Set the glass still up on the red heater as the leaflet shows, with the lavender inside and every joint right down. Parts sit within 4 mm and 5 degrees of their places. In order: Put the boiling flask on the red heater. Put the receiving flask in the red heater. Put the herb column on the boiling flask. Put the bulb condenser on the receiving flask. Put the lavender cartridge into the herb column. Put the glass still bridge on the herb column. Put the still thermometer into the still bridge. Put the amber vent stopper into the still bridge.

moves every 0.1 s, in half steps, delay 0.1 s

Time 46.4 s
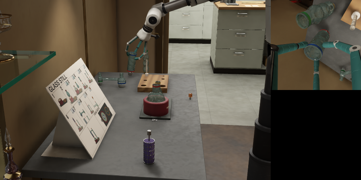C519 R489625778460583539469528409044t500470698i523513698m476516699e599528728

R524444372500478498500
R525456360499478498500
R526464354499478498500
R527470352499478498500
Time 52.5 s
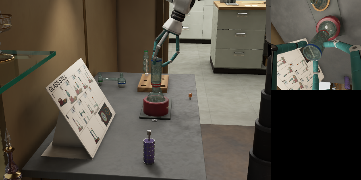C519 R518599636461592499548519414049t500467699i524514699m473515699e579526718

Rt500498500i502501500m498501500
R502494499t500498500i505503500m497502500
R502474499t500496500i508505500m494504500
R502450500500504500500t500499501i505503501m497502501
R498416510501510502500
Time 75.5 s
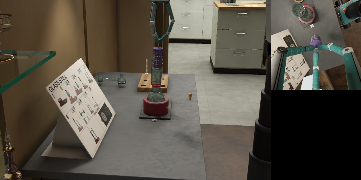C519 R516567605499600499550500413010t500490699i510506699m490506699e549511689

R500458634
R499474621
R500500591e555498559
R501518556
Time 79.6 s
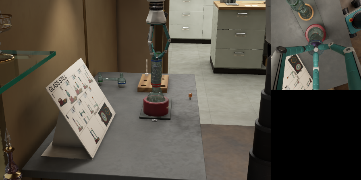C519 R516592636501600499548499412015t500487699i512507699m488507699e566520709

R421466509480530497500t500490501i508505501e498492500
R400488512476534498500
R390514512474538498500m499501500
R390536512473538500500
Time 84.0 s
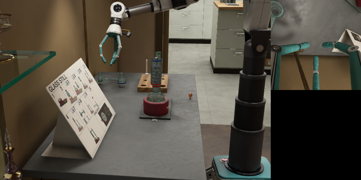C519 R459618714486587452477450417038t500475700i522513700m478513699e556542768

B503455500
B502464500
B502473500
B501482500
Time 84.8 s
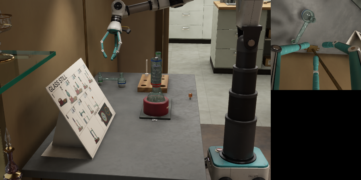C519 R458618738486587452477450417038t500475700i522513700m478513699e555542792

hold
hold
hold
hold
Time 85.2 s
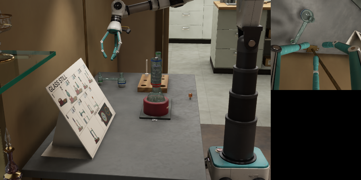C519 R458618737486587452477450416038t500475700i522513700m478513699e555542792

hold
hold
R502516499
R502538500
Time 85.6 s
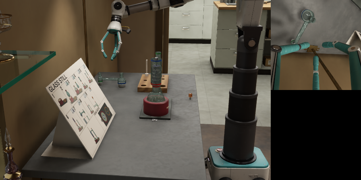C519 R458618738486587452477450416038t500475700i522513700m478513699e555542792

R504568501
R501590502500502500500
R502602500
R501602502t500503500i497498500m502499500
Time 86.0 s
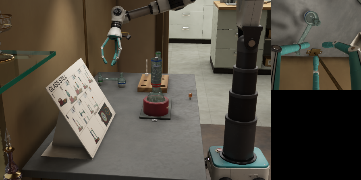C519 R458626738487587452477450417038t500475700i522513700m478513699e555546789

R502592499t500503499i496497499m503498499
R501580496t500508498i491494497m509495498
R502564492t500501500i499499500m500500501
R502548492t500503499i496498499m503498499
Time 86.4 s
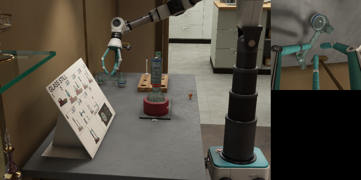C519 R458642739487587452476450417029t500479699i517510699m482511698e554553782

R503530495t500497501i504503501m497502501
Ri503502501
hold
Rt500502501i499499501m501499501
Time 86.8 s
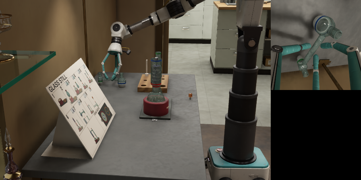C519 R458649738486587452476450417031t500478699i519511699m481511699e553556778

Rt500508500i493496500m506496500
Rt500511500i490494500m510494500
Rt500504499i495497499m504498499
Rt500506497i493495496m506496497
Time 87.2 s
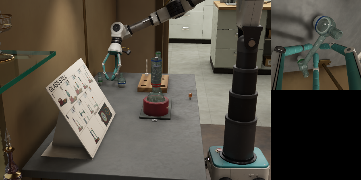C519 R458649738486587452476450417020t500483700i513509700m487508700e553556777

Rt500510495i489492494m510492495
Ri491492496m509493496
Rt500512496m508492496
Rt500512497i495492498m506492498
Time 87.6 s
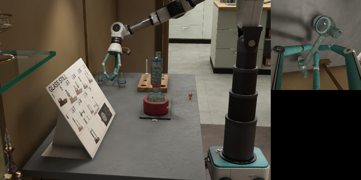C519 R458649738486587452476450417014t500483699i509508698m490508698e553556777

Rt500511497m505492498
hold
Ri496491497m504491497
hold
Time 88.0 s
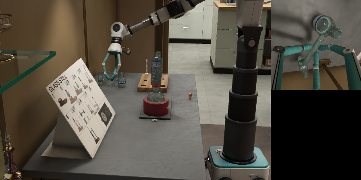C519 R458649738486587452476450417014t500483699i509507698m490507698e553556777

R503494497
R506478493501494504500
R509462488504486509500t500512496i497491498m503491497
R515450481508474518500
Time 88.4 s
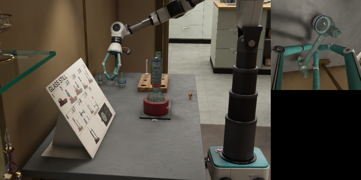C519 R458648737486587452478450416014t500483699i509507698m490507698e553556778

R519446474512462526500
R525446467515454531500
R526448463517450531500t500513496i498492498m502491498
R526448463517448531500
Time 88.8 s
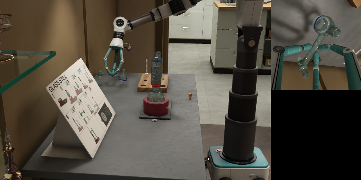C519 R460640734483588455501454411014t500482699i510506698m490506697e556553786

R526448463517446531500
R524448463517446531500
R526448463517444531500
R526450463519444530500
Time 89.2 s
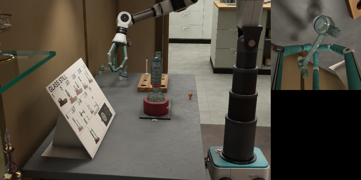C519 R463634729481589458529464411015t500482699i510506698m490506698e558549792

R526448463519446530500
R526448461519446530500
R526448463520446528500
R526448463522444528500
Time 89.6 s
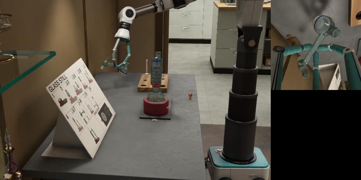C519 R467626723478590461562482424015t500482699i510506698m490506698e559545795

R526448463522444526500
R526450463522446526500
R524448463522446526500
R526450463522446526500
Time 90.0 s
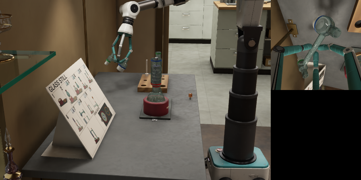C519 R470618718476591465583501444015t500482699i510506698m490506698e558540797

R524448463523444524500
R526450463525444525500
R524448461525444525500
R526450461525444523500
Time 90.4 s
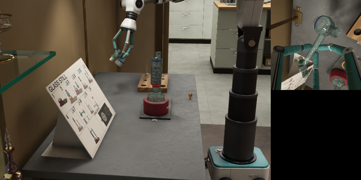C519 R473611714473591469593517469015t500482699i510506698m490506698e557536797

R526450461525444523500
R526450461526444521500
R526450461526444521500
R524450461526446521500
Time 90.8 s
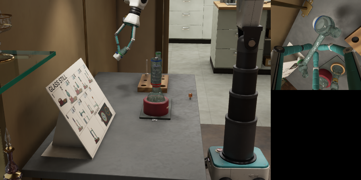C519 R477603708470592473595532505015t500482699i510506698m490506698e555531796

R526452461528446521500e483460487
R527452459528444519500
R529452460528444519500
R529454460529444517500
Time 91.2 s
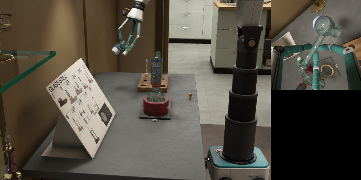C519 R481596702467592477584539537015t500482699i510506698m490506698e552525794

R529454458529444517500
R529454460529444517500t500514495i499491498m501491498
R529456458529444515500
R529456458529444515500
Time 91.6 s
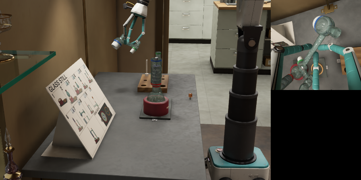C519 R485589696465592481565538566015t500482699i510506698m490506698e548519790

R530458456531446516500
R530458456531446516500
R532460454532446514500
R532462454532444512500
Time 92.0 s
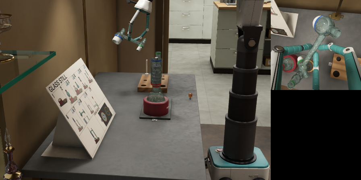C519 R489583690462591485539530587015t500482699i510506698m490506698e545513785

R534462455532444512500
R534464453532444512500
R534464453532446512500e482454454
R535468451533446510500e483456452
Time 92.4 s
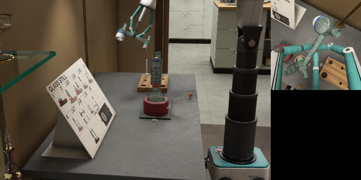C519 R493578683460591489509516598015t500482699i510506698m490506698e541507778

R537472451533446510500e484458449
R537474450533444508500e486460449
R539478450535444509500
R539482450535446509500
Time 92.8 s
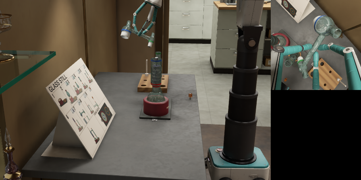C519 R498574676458590493479498598015t500482699i510506698m490506698e538500770

R540486448535446509500
R540490446535446507500
R540492446536446505500
R542496449536446505500
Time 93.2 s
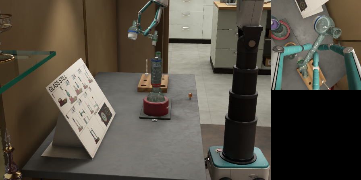C519 R504572669455590497452479585015t500482699i510506698m490506698e536495760

R542498447536446505500
R542502449536446505500
R542506449536446503500
R542510449536446503500
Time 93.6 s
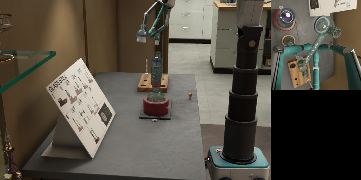C519 R509572662454589501433464565015t500482699i510506698m490506698e535490748

R539514450536448503500
R536520453537448501500
R531528460535452500500
R524532471529458501500
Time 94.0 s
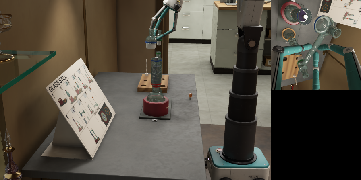C519 R515575654452587505418453532015t500482699i510506698m490506698e535488736

R515534481523468499500
R509524490515480500500
hold
hold
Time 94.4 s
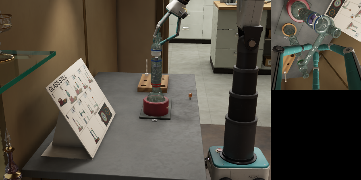C519 R518579651451587508414450511015t500482699i510506698m490506698e536489729

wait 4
R502498499
R502500500
hold
hold
